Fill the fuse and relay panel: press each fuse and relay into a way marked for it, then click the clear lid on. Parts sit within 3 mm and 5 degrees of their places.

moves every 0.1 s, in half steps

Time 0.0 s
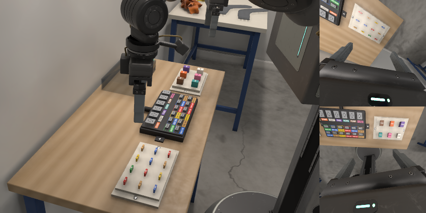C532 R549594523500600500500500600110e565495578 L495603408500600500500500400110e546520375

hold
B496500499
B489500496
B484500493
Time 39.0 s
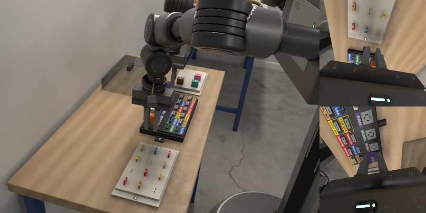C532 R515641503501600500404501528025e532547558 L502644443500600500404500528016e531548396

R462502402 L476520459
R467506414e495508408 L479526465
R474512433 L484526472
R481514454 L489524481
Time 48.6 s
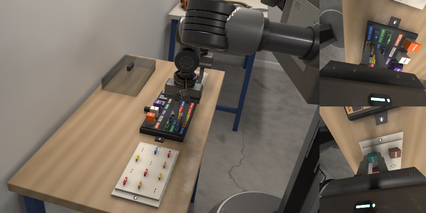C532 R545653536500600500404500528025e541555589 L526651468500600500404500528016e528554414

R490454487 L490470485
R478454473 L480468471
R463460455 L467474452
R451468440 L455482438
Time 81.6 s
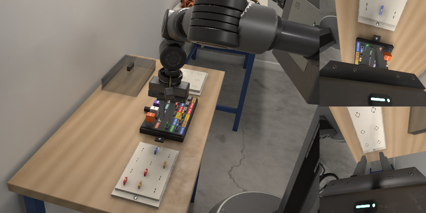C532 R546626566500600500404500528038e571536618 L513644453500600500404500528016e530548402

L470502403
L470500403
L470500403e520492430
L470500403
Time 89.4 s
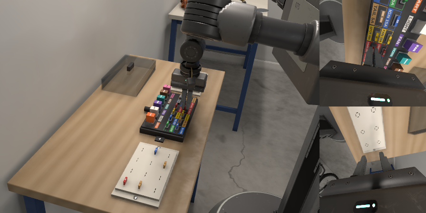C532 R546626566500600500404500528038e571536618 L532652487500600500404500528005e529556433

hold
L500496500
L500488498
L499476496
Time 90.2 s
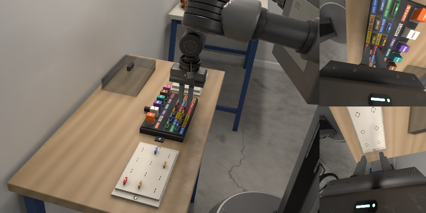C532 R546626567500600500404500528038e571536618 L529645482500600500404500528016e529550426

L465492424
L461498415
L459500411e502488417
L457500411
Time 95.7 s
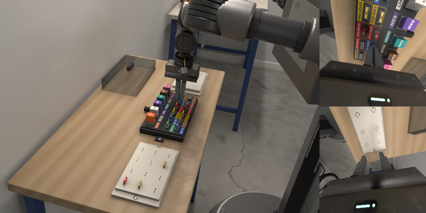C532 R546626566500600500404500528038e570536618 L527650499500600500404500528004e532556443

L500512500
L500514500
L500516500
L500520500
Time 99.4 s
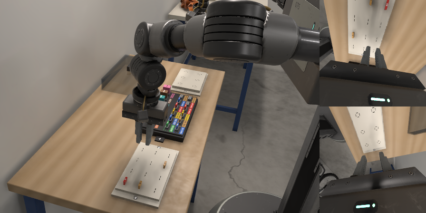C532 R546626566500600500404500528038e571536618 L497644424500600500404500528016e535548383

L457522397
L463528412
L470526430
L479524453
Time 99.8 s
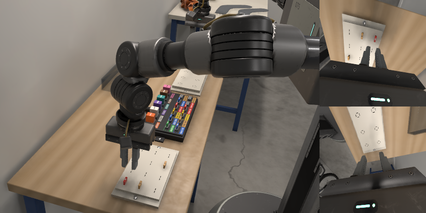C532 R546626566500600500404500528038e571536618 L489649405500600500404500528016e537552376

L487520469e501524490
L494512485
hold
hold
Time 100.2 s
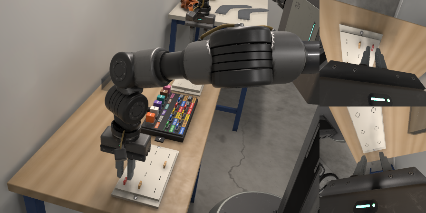C532 R546626566500600500404500528038e570536618 L487651401500600500404500528016e537555375

hold
hold
L500500500
L500502500
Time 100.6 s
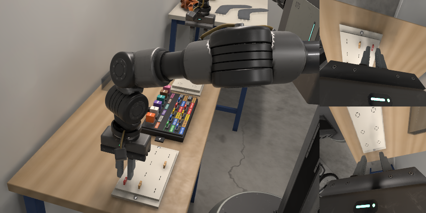C532 R546626566500600500404500528038e570536618 L487651401500600500404500528016e537555375

L500514500
L500526500
L500526500
L500518500
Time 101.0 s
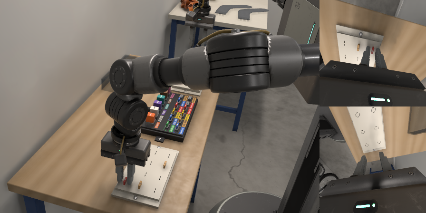C532 R546626566500600500404500528038e570536618 L487656401500600500404500528016e536558376

hold
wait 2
L500500500500500500484
L500500500
hold
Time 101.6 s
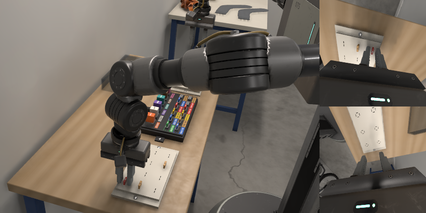C532 R546626566500600500404500528038e570536618 L487656401500600500404500528016e536558376

hold
hold
hold
L500492500
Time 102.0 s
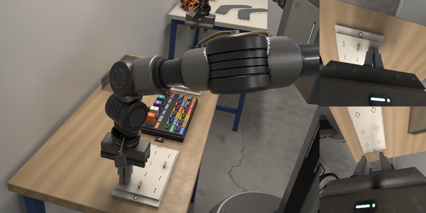C532 R546626566500600500404500528038e570536618 L487656401500600500404500528004e536558376

L500480500
L505466509
L514458526
L525456547
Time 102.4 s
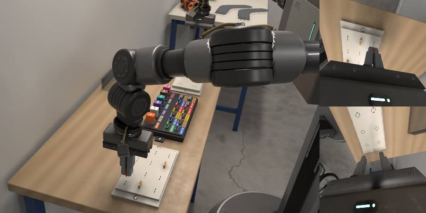C532 R546626566500600500404500528038e570536618 L489649405499600500404499528004e537555375

L533460564
L542472579
L548482592e489484534
L553492601e484488545
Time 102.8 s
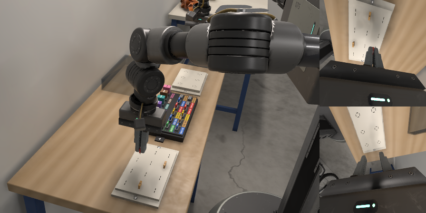C532 R546626566500600500404500528038e570536618 L496644419499600500404499528004e536550379

L553498603
L554500605
L553500601
L553500603
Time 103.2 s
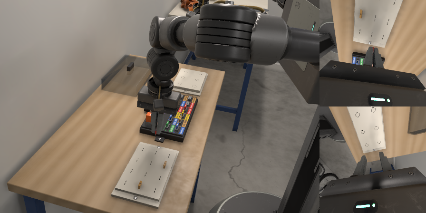C532 R546626566500600500404500528038e570536618 L508644443499600500404499528004e532550390

L553500603
L553500603e487498581
L553500603
L553500603
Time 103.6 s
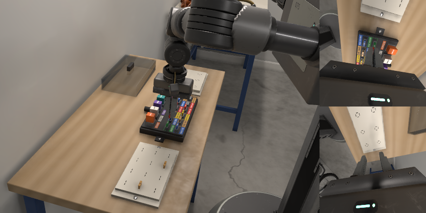C532 R546626566500600500404500528038e570536618 L517644461499600500404499528004e529551407

L553500601e500492597
L555502603e507484606
L553506603e511494605
L548510594e511512589
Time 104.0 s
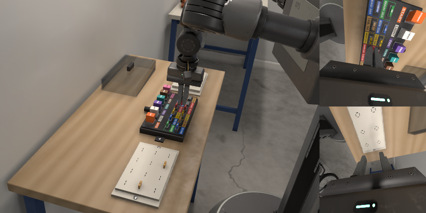C532 R546626566500600500404500528038e570536618 L529645485500600500404500528004e530549428

L539512577e513514577
L528516555
L520516538
L511512523
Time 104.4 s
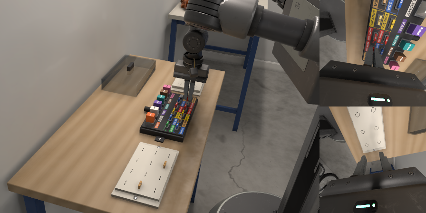C532 R546626566500600500404500528038e570536618 L534648496500600500404500528004e532552440

L505506509
hold
hold
hold
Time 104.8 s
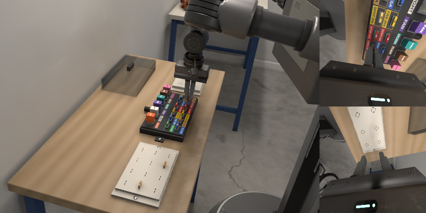C532 R546626566500600500404500528038e570536618 L535648497500600500404500528004e532553442

L500500500
hold
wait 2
L500506498
L500510498
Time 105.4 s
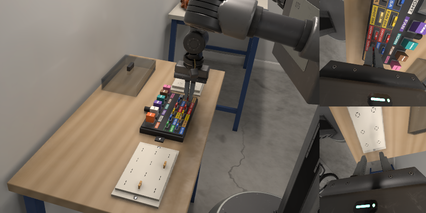C532 R546626566500600500404500528038e570536618 L535649497500600500404500528004e532554442

L500514500
L500512500
L500512500
L500516500
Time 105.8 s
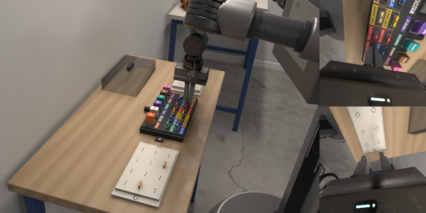C532 R546626566500600500404500528038e570536618 L535651497499600500404499528004e532555442

L500520500
L500524500
L500528500
L500532498
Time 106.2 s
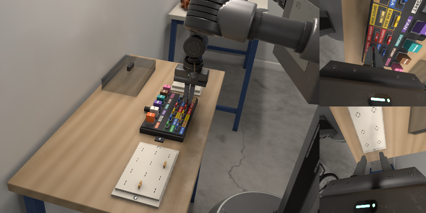C532 R547626566500600500404500528038e570536618 L535652497499600500404499528004e532556442

hold
hold
hold
L500516498
L500506498
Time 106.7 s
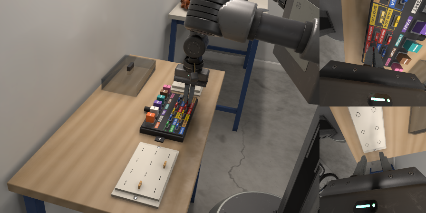C532 R547626566500600500404500528038e570536618 L535652497499600500404499528004e531556442

L500502498
L500500498500500498512
L500500498500500500500
hold
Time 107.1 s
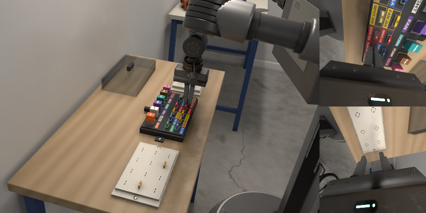C532 R546626566500600500404500528038e571536618 L535652497500600500404500528008e531556442

hold
L500496500
L500488502
L500476498
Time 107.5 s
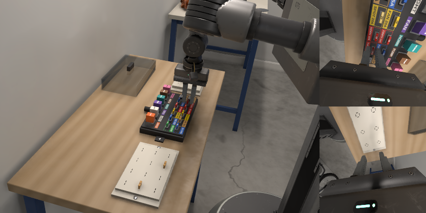C532 R546626566500600500404500528038e570536618 L535651497500600500404500528016e531556442

L495470482
L488468461
L483474440
L479480422e489474427
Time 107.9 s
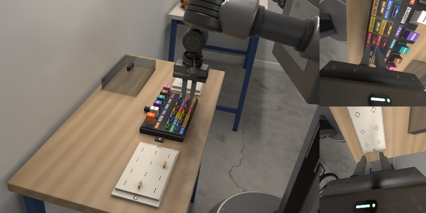C532 R546626567500600500404500528038e570536618 L533645490499600500404499528016e530551434

L474490407
L471496395
L468502389
L468502389
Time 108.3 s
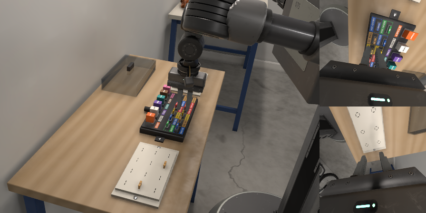C532 R546626566500600500404500528038e570536618 L528644473500600500404500528016e529548414

L468500391e508494402
L470500389e514492403
L468500389e520490400
L470502389
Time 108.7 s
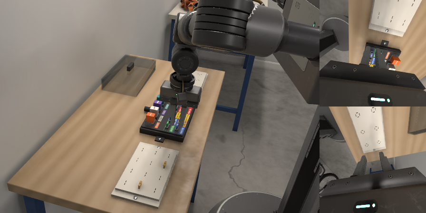C532 R546626566500600500404500528038e570536618 L521644447500600500404500528016e532547394

L468510389
L470520393
L475526409
L479526428
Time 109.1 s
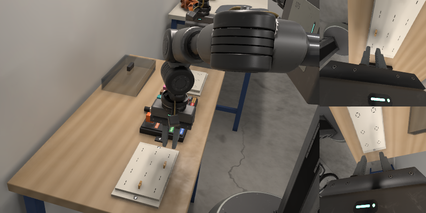C532 R546626566500600500404500528038e570536618 L516647428500600500404500528016e537550376

L485524450
L489520467
L494512485
L499506496
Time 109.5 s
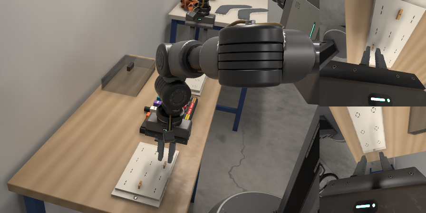C532 R546626566500600500404500528038e570536618 L513651418500600500404500528016e539553371

hold
hold
hold
L500514500e497500507
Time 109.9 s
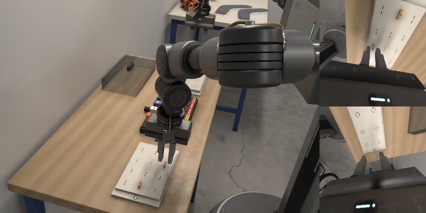C532 R546626566500600500404500528038e570536618 L513652418500600500404500528016e539553371

L500526500e495512507
L500526498
L498516500
hold
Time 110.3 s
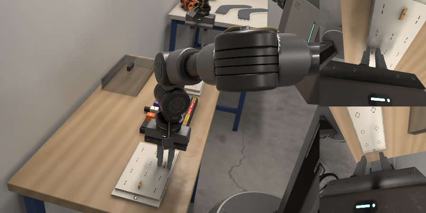C532 R546626566500600500404500528038e570536618 L513656418500600500404500528016e539555372

hold
hold
L502500500500500500484
hold
hold
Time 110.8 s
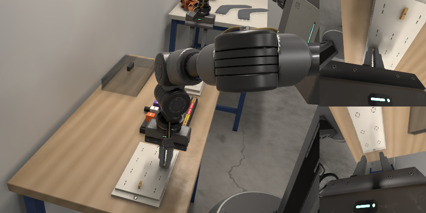C532 R546626566500600500404500528038e570536618 L513656418500600500404500528005e538555372

hold
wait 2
L500492500
L500480500
L501466510
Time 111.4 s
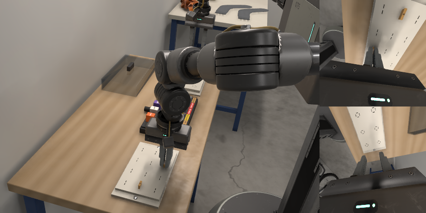C532 R546626566500600500404500528038e570536618 L513655418500600500404500528004e539554372

L506458527
L509456549
L514462569
L517472587e477476566
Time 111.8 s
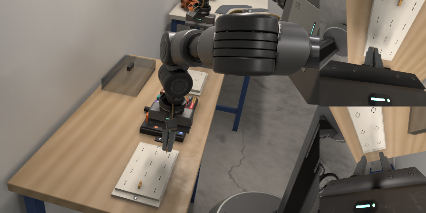C532 R546626566500600500404500528038e570536618 L515646427500600500404499528004e537549377

L521482600
L522490608
L524498610
L522500610
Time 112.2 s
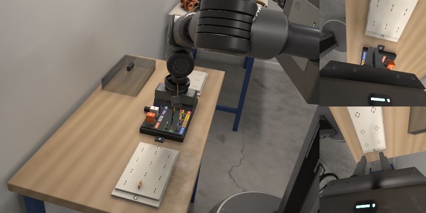C532 R546626566500600500404500528038e570536618 L519644448500600500404500528004e531548395

L522500612e485504605
L522500610e491504602
L522500612e497504604
L524500610e503506605
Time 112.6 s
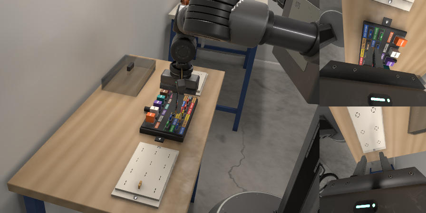C532 R546626566500600500404500528038e570536618 L523644471500600500404500528004e529549416

L522500608e509506604
L522502610
L522506610
L521510600
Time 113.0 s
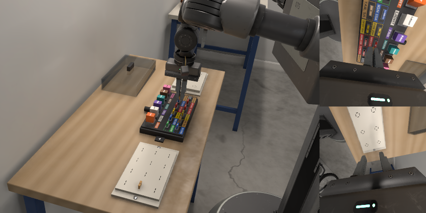C532 R546626566500600500404500528038e570536618 L527645494500600500404500528004e531551438

L518514582
L513514561
L508514539
L503512522
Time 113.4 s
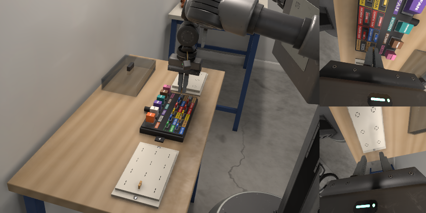C532 R546626567500600500404500528038e570536618 L530647507500600500404500528004e535554451

L501508510
hold
hold
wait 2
L500506500
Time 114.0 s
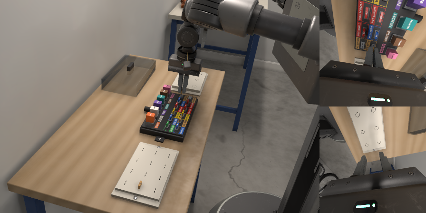C532 R546626566500600500404500528038e570536618 L530648509500600500404500528004e535555453

L500510500
L500514500
L500512500
L500512500
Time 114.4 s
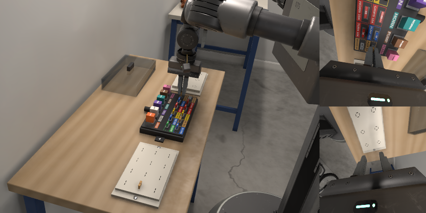C532 R546626566500600500404500528038e570536618 L530650509500600500404500528004e535557453

L500516500
L500522500
L500526500
L500530498
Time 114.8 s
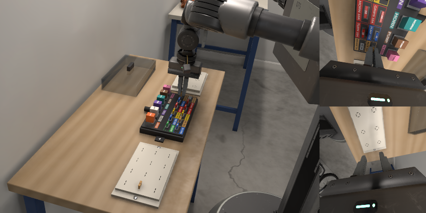C532 R547626566500600500404500528038e570536618 L530651509499600500404499528004e535557453

L500534498
hold
hold
hold
L500516498
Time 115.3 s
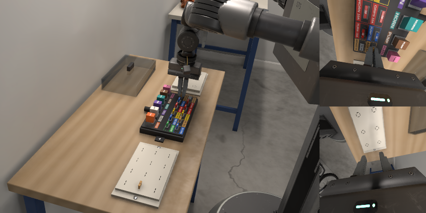C532 R547626566500600500404500528038e570536618 L530652509499600500404499528004e535558453

L500506498e503494504
L500502498e503492504
L500500498500500500512
hold
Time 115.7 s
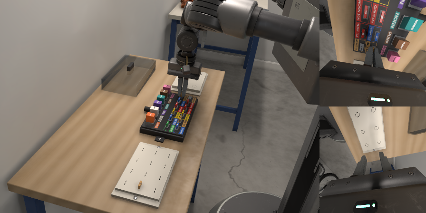C532 R546626566500600500404500528038e571536618 L530652509500600500404500528004e535557453

hold
hold
L500496500
L500488500
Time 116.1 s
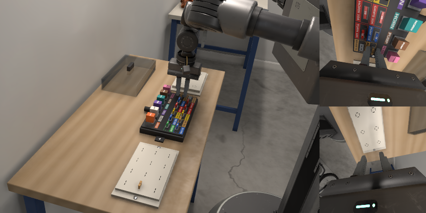C532 R546626566500600500404500528038e570536618 L530652509500600500404499528016e535557453

L500476498
L495470482
L489468463
L481474440
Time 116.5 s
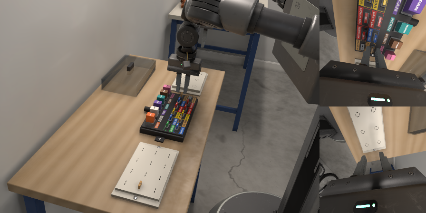C532 R546626567500600500404500528038e570536618 L529646505499600500404499528016e534553449

L477482425
L470490407
L469496397
L466500392e484490403
